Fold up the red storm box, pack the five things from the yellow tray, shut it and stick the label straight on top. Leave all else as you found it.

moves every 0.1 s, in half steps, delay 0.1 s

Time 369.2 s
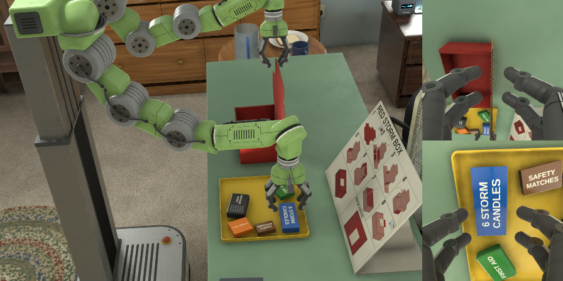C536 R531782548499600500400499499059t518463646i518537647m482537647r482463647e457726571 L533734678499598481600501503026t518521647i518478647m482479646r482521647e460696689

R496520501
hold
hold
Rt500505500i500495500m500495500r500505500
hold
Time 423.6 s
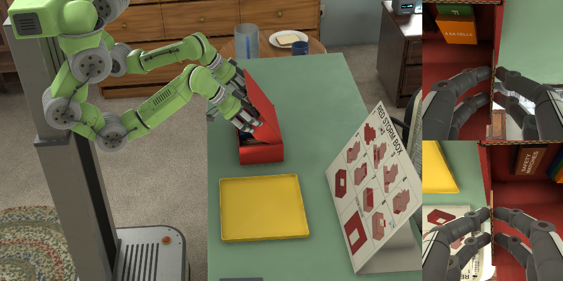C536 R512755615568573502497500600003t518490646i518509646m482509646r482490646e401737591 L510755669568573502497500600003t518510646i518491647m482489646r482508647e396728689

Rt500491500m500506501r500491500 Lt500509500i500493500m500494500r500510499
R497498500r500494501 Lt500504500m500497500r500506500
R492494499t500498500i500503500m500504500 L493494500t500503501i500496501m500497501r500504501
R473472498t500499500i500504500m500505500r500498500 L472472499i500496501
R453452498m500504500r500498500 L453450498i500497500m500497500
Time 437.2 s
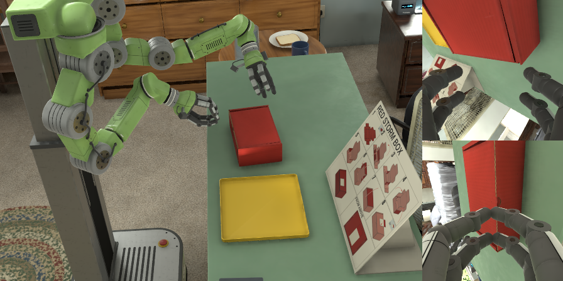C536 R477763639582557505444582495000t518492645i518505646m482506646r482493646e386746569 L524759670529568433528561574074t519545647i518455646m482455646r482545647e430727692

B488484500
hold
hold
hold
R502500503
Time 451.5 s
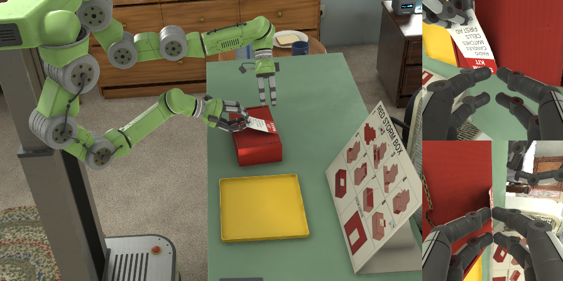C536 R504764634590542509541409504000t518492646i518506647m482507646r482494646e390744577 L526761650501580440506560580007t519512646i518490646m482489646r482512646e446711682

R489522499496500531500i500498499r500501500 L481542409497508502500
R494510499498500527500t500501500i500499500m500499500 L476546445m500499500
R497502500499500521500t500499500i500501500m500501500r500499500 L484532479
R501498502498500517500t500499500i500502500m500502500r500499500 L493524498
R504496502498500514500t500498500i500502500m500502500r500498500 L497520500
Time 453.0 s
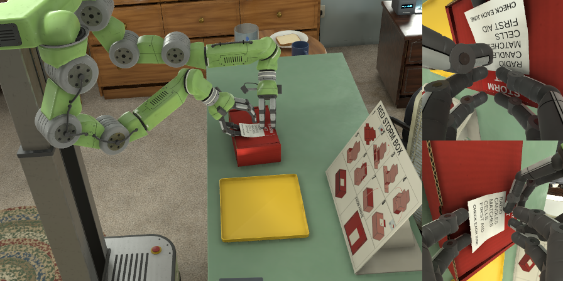C536 R505767635567574507574433508053t518463645i518533647m482533647r482462645e401736586 L524771635495579438509562578008t519511645i518486646m482486647r482510645e449714674

R496498498t500502501i500497499r500507501 Lt499510503r500511503
Lr500511503
R500496500r500505500 Lt500510504
R499496498t500502500r500503500 Lr500512503
R497496500t500503501i500504501m500503500r500500501 Lt500511504r500512504
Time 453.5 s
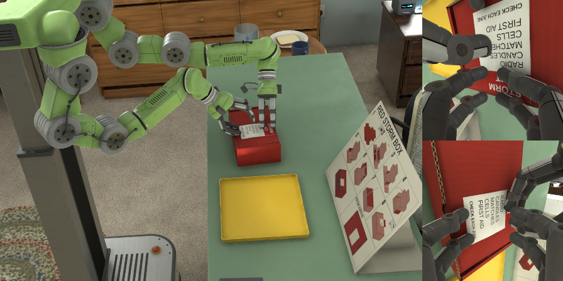C536 R504766634567574507574433508049t518464646i518529646m482530647r482468646e401736586 L523770635495578438509562578010t518512646i518486646m482486647r482512646e450714674

R494498499r500499501
R493498500 Lr500512504
R492500499i500501500 Lt500512504r500512504
R492500499 Lr500513504
R492500499
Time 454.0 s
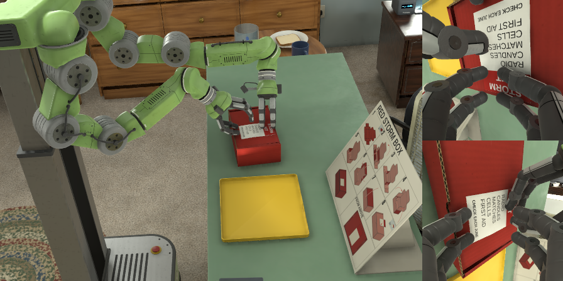C536 R502766634567574507574433508050t518467647i518533647m482532647r482467647e400736585 L523770635495578438509562578010t518513646i518486646m482486647r482513646e450714674

hold
Lr500513503
Lt500512503
R500500500
hold
Lr500514503
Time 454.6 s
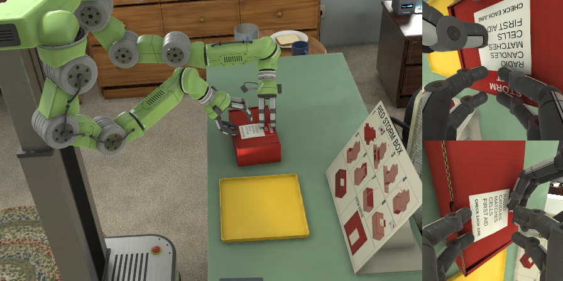C536 R501766634567574507574433508050t518467647i518533647m482532647r482467647e400736585 L523770635495578438509562578011t518513646i518486646m482486647r482513646e450714674

R500500500 Lt500513504
R502502499 Lr500514504
hold
hold
hold
R472502499501500494500t500507500i500494500m500494500r500506500 Lt500512503
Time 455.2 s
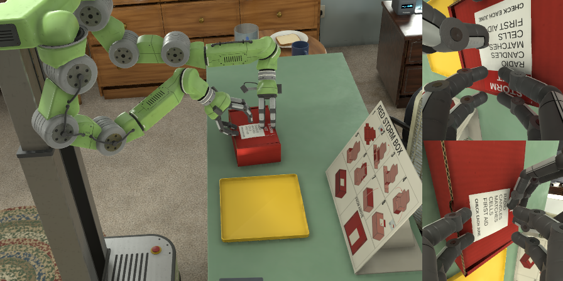C536 R501766634567574507574433508050t518467647i518533647m482532647r482467647e400736585 L523770635495578438509562578011t518514646i518486646m482486647r482514646e450714674

R443508498501500489500t500512500i500489500m500489500r500511500
R429516496501500484500t500513500i500488500m500488500r500512500
R434524495501500484500t500506500i500490500m500493500r500510500 Lt500511503r500514504
R446540496501502484500t500504500i500495500m500495500r500505500
R463556498502502486500t500504499i500497499m500497499r500503499
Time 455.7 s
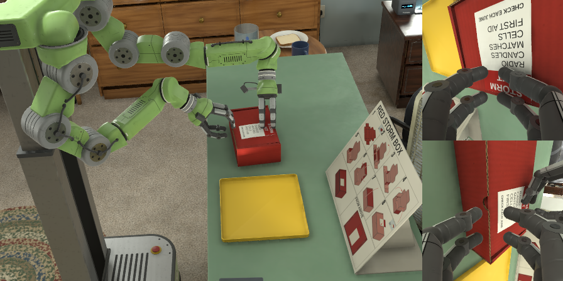C536 R488770633574567507566425507025t518480647i518520647m482521647r482480647e388739576 L524770635496578438509562578011t518514646i518486646m482486647r482514647e450714674

R486564501502500486500i500498499m500496499r500503499e484508482 Le498518501
R502562503500500487500t500501500m500499500r500502500
R514542502501500492500t500499500i500500501m500499500 L492514503502502506500t500510503
R517520502i500500501m500500501r500500501 L487514503502504509500
R511506501e504514505 L467514503e504496499
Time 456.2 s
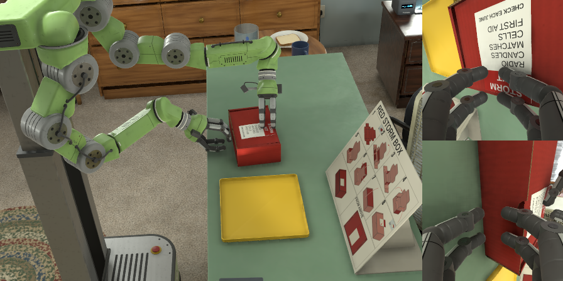C536 R487783633581559507559419505020t518483647i518518646m482518646r482482646e384742572 L523770635494579438509562578012t518515646i518486646m482486647r482514647e450715674

Re501510502 L444514500t500509503e456528498
R497498500 L428514495501500504500t501508503
L424514493
L427514493t501507502r500513503
R497494500t500497500i500503500m500503500r500497500 L436510496500500503500t501508502i500497500m500497500r500515502
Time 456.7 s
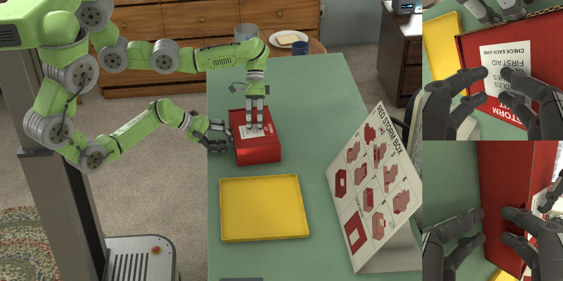C536 R487783633580559508559419506020t518482646i518518647m482518647r482482647e385743572 L511770634493579439509562578014t518517647i518486646m482486647r482516647e440720674

R483470498499500508500t500492500i500508500m500508500r500492500 L466482508502492499500t500514501i500491500m500491500r500521501
R470442493497500520500 L496450528505482494500t500521500i500486500m500486500r500528500
R475420484497500525500 L519434548507476487500t500515499r500524498
R491412472498500524500 L527438562509474486500t500501498r500500498
R505410464497500522500 L531452574507476487500t500493499r500489499
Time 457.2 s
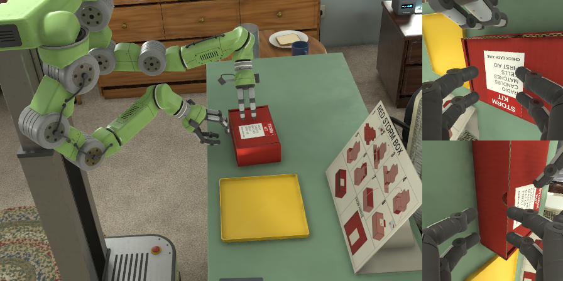C536 R483771631572569507568427507035t518474646i518525647m482525647r482475647e384739572 L508761641506581442502558582046t519536648i518474646m482474647r482542647e428721675

R511418461497500520500 L532464581506478488500r500487500
R509446473500500513500 L533478586506480488500r500492500
L530486583507482490500
R498496497498502501500 L519492554505488494500
hold
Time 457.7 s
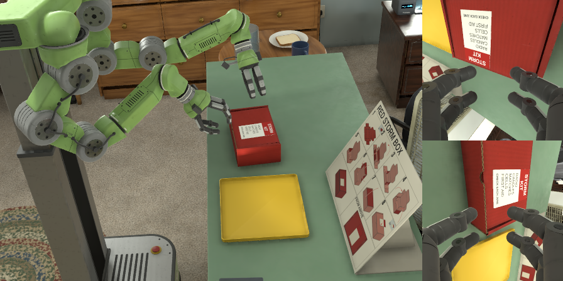C536 R485758625564577507576436507036t518474646i518526647m482526647r482474647e387734575 L517754662524583449492554584040t519528647i518472646m482472647r482529647e428720681

hold
hold
R499500498
hold
L499500498
hold
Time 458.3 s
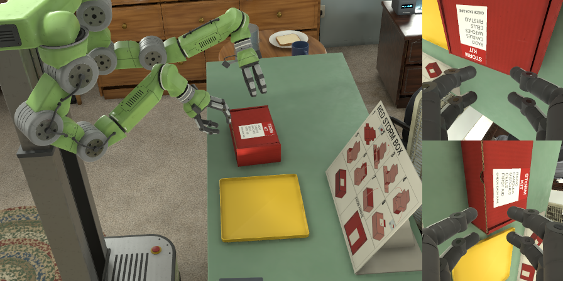C536 R485758625564577506576436507036t518474646i518526647m482526647r482474647e387734575 L517754663525583450492553584040t519528647i518472646m482472647r482529647e428720682

hold
L498498497
hold
hold
hold
hold
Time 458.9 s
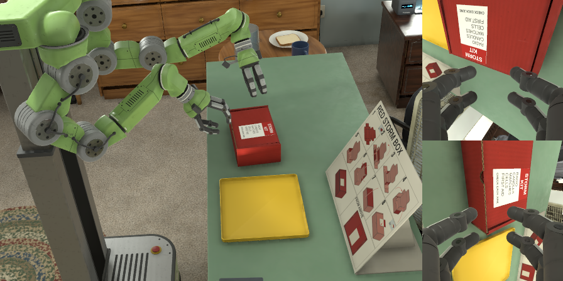C536 R485758625564577506576436507036t518474646i518526647m482526647r482474647e387734575 L518754662525583450492553584040t519528647i518472646m482472647r482529647e428720682

hold
hold
hold
hold
hold
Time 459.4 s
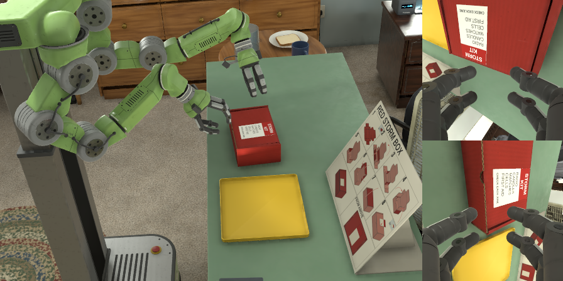C536 R485758625564577506576436507036t518474646i518526647m482526647r482474647e387734575 L518754662525583450492553584040t519528647i518472646m482472647r482529647e428720682

done
